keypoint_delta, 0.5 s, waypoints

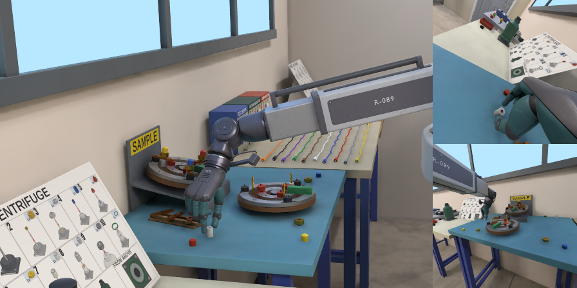R -38 491 1378, 0 100 0, -58 0 -81, 10, tips 15 28 122, 15 68 122, 6 36 87, -8 32 79, -18 33 70. Base. Camera 1369, -1 21 98, 100 4 0

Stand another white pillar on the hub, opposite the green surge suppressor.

R501505500497499496502499504t500502501i500501501m500500499r500499499l501499500 B500500500
